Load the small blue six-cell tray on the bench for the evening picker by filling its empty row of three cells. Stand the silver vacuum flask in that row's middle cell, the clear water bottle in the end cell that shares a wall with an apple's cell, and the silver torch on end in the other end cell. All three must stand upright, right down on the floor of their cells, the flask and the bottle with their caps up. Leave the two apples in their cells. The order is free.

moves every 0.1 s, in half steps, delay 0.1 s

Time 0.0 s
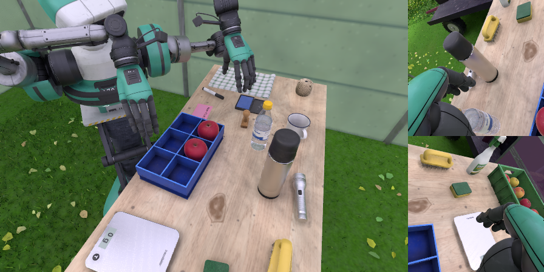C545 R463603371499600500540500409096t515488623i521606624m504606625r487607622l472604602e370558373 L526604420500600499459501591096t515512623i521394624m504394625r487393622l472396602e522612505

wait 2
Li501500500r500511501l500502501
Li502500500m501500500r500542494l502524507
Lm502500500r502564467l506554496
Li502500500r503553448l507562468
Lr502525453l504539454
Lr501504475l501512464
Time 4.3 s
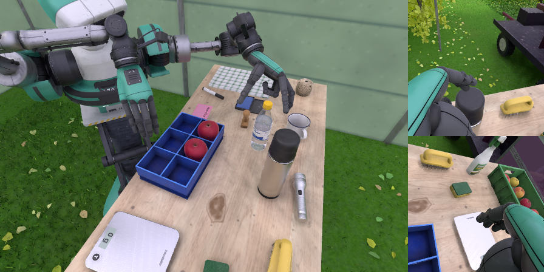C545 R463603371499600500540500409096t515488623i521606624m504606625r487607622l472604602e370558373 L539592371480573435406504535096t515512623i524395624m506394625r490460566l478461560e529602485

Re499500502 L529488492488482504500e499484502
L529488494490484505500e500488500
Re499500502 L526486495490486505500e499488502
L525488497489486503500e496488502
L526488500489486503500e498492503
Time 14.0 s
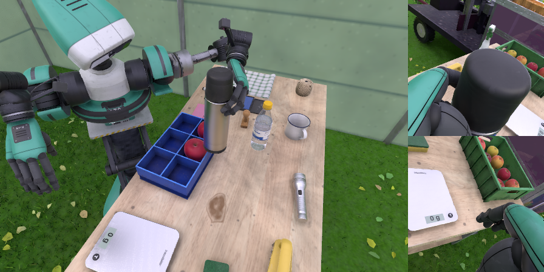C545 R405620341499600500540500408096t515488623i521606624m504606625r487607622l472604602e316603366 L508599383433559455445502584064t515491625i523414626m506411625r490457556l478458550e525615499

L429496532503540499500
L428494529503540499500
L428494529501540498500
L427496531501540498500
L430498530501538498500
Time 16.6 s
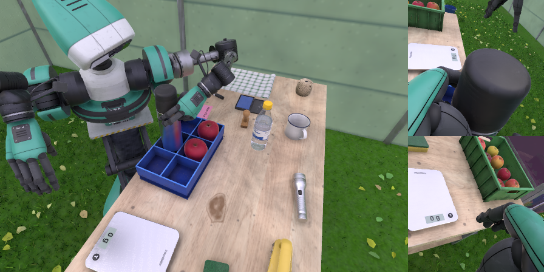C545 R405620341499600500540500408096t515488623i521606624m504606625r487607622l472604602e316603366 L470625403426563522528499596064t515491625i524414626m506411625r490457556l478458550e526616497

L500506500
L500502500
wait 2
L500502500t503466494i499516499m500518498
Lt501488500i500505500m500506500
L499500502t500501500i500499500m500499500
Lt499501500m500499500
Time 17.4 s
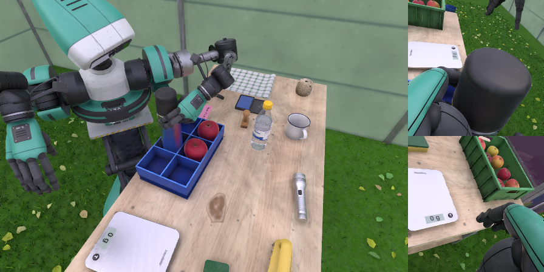C545 R405620341499600500540500408096t515488623i521606624m504606625r487607622l472604602e316603366 L470628403426563522528499596065t516492625i524414626m507411625r490457556l478458550e526616497

Lt499501500i499498500m500498500
Lt499501500i499498500m500498500
Lt500505499i500494500m500494500r500501502l500501501
Lt500512499i500489500m500490500l500501503
Lt500514499i500489500m500486500r500501505l501502506
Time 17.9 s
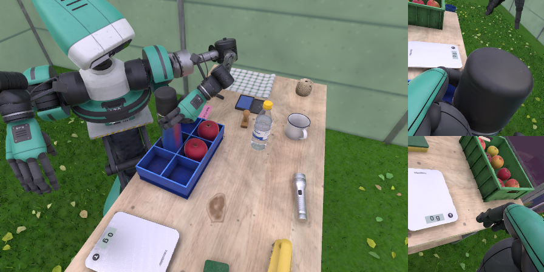C545 R405620341499600500540500408096t515488623i521606624m504606625r487607622l472604602e316603366 L470628403426563522528499596075t515497624i524408626m507406625r490458556l478459551e526616497

Lt500513499i500492500r500501504l501501504
Li500493499r500501507
Lt500502500l501501503
Li500499499m499500500r500501505
Lm500502500
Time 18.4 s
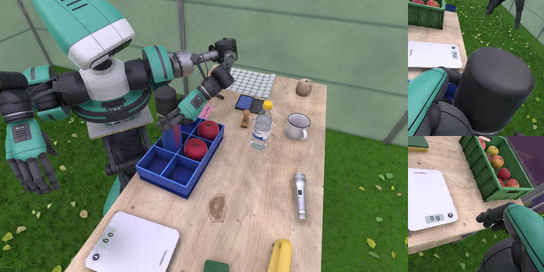C545 R405620341499600500540500408096t515488623i521606624m504606625r487607622l472604602e316603366 L470628403426563522528499596096t515512623i524396625m507394625r490459564l479461557e526616497

Lm500502500r500500502l500500502
Lr500500502
hold
hold
hold
L512496496
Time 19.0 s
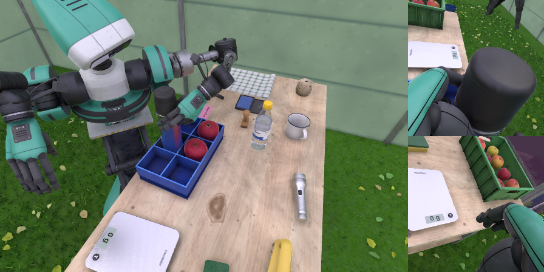C545 R405620341499600500540500408096t515488623i521606624m504606625r487607622l472604602e316603366 L470628403426563522528499596096t515511623i523400626m506395625r490460567l479461559e526616497

L527490491
L546484486r500500499
L561478481501498498500
L568474474502496497500
L566474468504494493500
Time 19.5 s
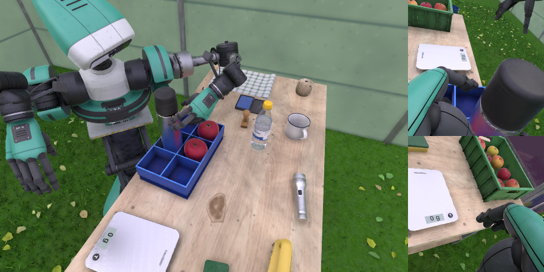C545 R405620341499600500540500408096t515488623i521606624m504606625r487607622l472604602e316603366 L482624399426564521526498596096t515511623i523400626m506395625r490460567l479461559e527618494

L561474458508488486500
L557474448511482481500t500498500i500498499m500503500
L554474442514478478500t500493501i500504499m500508500e513510421
L552474438515476476500t500488501i500507499m500512500
L549474439516474474500t500486501m500512500
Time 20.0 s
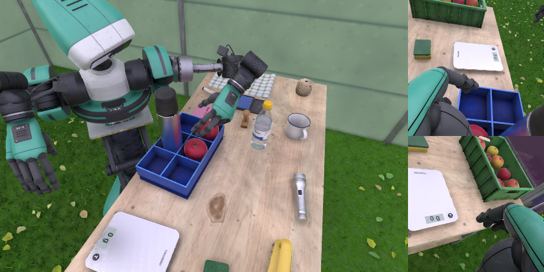C545 R405620341499600500540500408096t515488623i521606624m504606625r487607622l472604602e316603366 L499617386433572518511486598090t515506624i523403627m506400625r490460566l479461559e532624477

L549474439516474474500t500488500i500508499m500511500
L551476440516474474500t500496500i500501500m500502500r500500499
L551476440514474473500t500483499i500510500m500509499r500500497l500500498
L548480445514476473500t500498500i500503500m500502500r500500499l501500500
L544486452513476475500t500488499i500507500m500507499r500500499l500500499
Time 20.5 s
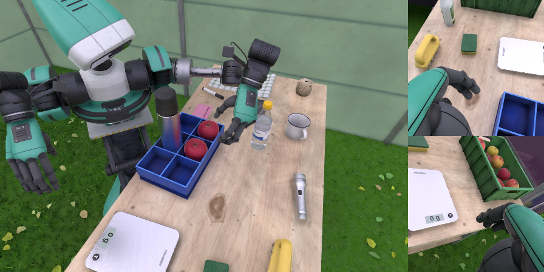C545 R405620341499600500540500408096t515488623i521606624m504606625r487607622l472604602e316604366 L513611369447583515483472594059t515488625i523414626m506414625r490460565l479461559e531618454

L537498462511474474500t500506500i500499500m500499501r500500502l500500501
L533506473511474471500t500505500m500499500r500500501l500500501
L530512481511474471500
L528514484510474473500
L528516484510474473500
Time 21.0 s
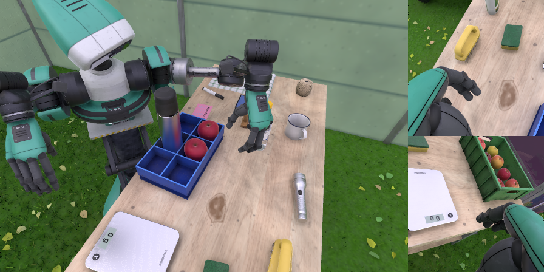C545 R405620341499600500540500408096t515488623i521606624m504606625r487607622l472604602e316604366 L523613361464592515454469583062t515491625i523415625m506415625r490460566l479461560e527612443

L529516483511476471500e492482490
L532520482511476471500
L538524484510474473500
L550538484508474475500
L562550484507476474500
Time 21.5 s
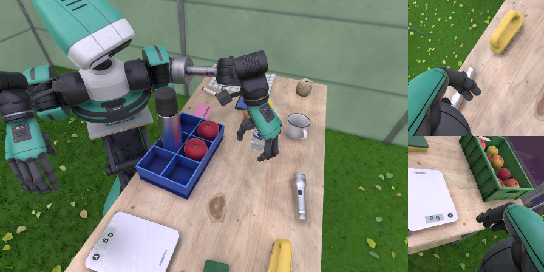C545 R405620341499600500540500408096t515488623i521606624m504606625r487607622l472604602e316603366 L534619356484597517429476566063t515492625i523414625m506414625r490460566l479461560e525608439

L572560483506476471500
L576566483506474471500
L576568483505474473500
L577568482505476473500
L579568483506476471500
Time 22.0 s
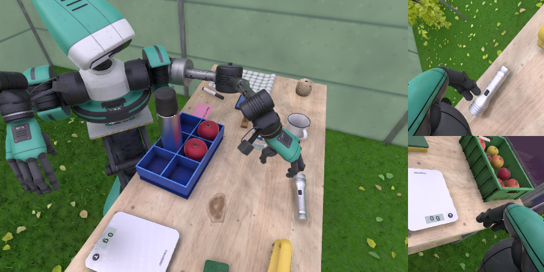C545 R405620341499600500540500408096t515488623i521606624m504606625r487607622l472604602e316603366 L554636352504597522411493546063t515492625i523414625m506414625r490460566l479461560e524612435

L579568483506476471500
L576566483505476473500
L569560483504478474500
L552546487504484479500
L536530491502490485500
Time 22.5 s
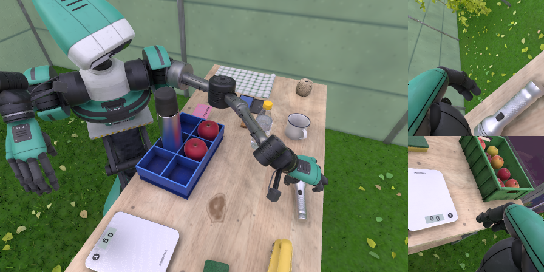C545 R405620340499600500540500408096t515488623i521606624m504606625r487607622l472604602e316603366 L575653348521593531404513526063t515492625i523414625m506414625r490460566l479461560e516618423

L518514494
L506506499499498497500
hold
hold
hold
hold
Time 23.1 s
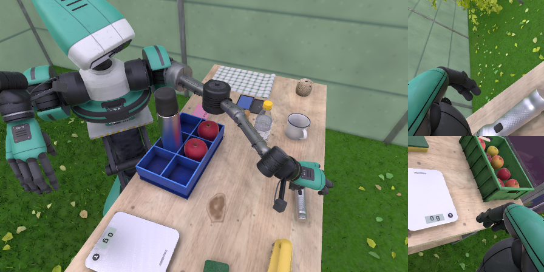C545 R405620341499600500540500408096t515488623i521606624m504606625r487607622l472604602e316603366 L579656347524592532404517522063t515492625i523414625m506414625r490460566l479461560e512620417

hold
hold
L500500500
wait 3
L498510499t500495500i500505500m500505500
L496522500
L494534499m500505500
L495540497t500496500i500504500m500504500
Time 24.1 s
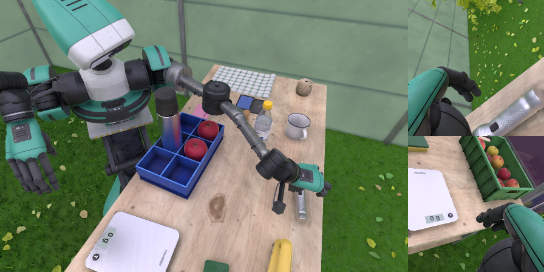C545 R405620341499600500540500408096t515488623i521606624m504606625r487607622l472604602e316603366 L578658347524592532404517523056t515489625i523418625m506418625r490460566l479461560e512621417

L497544498t500496500i500502500m500502500
L498538499t501485498i500508499m500507499r500500498l500500498
L500528500t500499500i500501500m500501500r500499500l501500500
L500518500r500500501e500502504
L499510502r500500501l500500501
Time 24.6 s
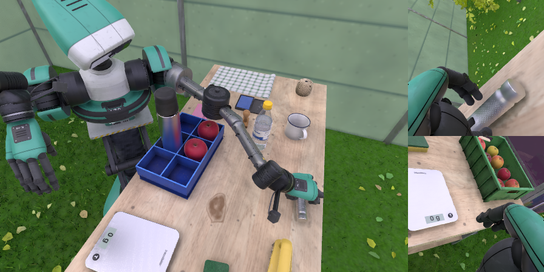C545 R405620341499600500540500408096t515488623i521606624m504606625r487607622l472604602e316603366 L577669346524592532404517522039t516478624i523425625m506424625r490460565l479461558e511626417

hold
hold
hold
L500502500t500494500i500505500m500505500
L497504501
L497502501t500494500i500505500
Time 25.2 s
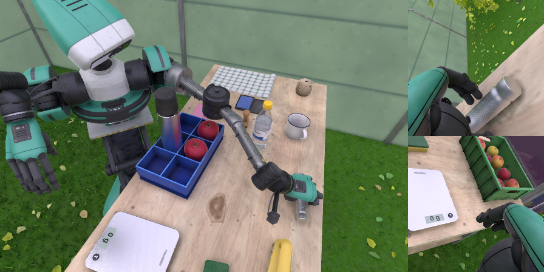C545 R405620341499600500540500408096t515488623i521606624m504606625r487607622l472604602e316603366 L577670346524592532404517522046t515484625i523423625m506423625r490460566l478461559e511626417

Lt500495500i500505500m500505500
L499494502t500495500i500505500m500505500
L499486502t500495500i500502500
L496476502t500495500i500499500m500505500
L493470503t500495500m500505500
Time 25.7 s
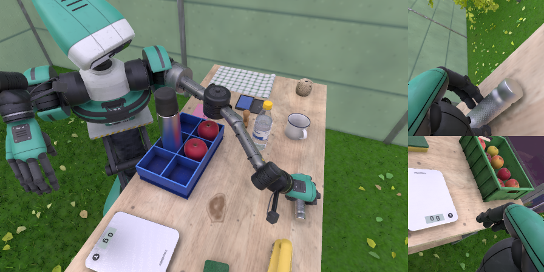C545 R405620341499600500540500408096t515488623i521606624m504606625r487607622l472604602e316603366 L577669346524592532404517522029t515475625i523431626m506431625r490460566l478461559e512625418

L493468507t500495500m500505500
L492470509t500495500m500505500
L494476506t500495500m500505500
L495484504t499495500m500505500
L496492502t499495500m500505500
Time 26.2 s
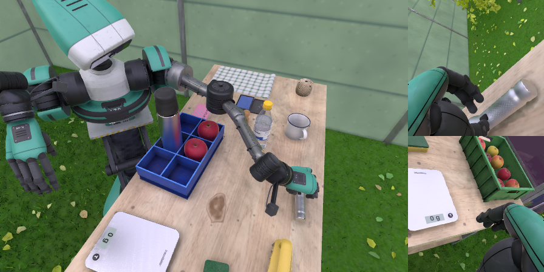C545 R405620341499600500540500408096t515488623i521606624m504606625r487607622l472604602e316603366 L575662348524592532404518522020t516468625i523428626m506438625r490460566l478461559e515622421

Lt500495500m500505500
Lt500495500m500505500
Lt500495500m500505500
Lt500495500m500505500
Lt500494498i500505499m500503499
